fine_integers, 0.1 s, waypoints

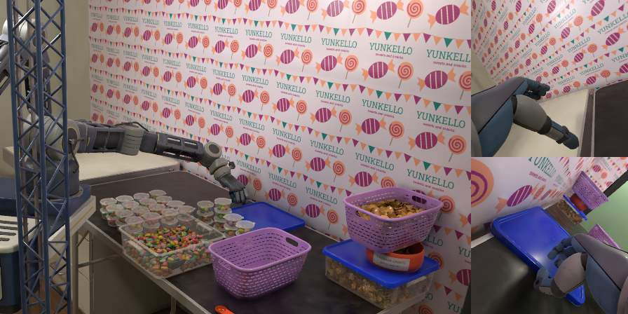R 640 -635 18, -4 -26 -97, -70 -69 21, 12, tips 14 22 90, 14 57 91, 5 37 63, -8 34 55. L 719 -59 196, 44 -49 -75, -82 11 -56, 81, tips 13 11 103, 18 -89 104, 3 -89 105, -11 -90 102. Camera -1113 -718 688, 96 6 -27, 8 -99 7
63999,-63465,1768,26718,-10891,942,1185,1440,2216,9046,1443,5664,9127,537,3658,6275,-840,3386,5542,71865,-5885,19627,-17478,22942,-10786,8060,1268,1053,10323,1775,-8899,10427,334,-8949,10526,-1056,-9012,10209

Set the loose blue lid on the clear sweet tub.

64012,-63454,368,26716,-10981,943,1229,1405,2071,9040,1388,5683,9185,506,3650,6274,-886,3355,5615,71856,-5795,19707,-17554,22993,-10766,8060,1156,1008,10364,1776,-8897,10428,334,-8946,10526,-1057,-9014,10208
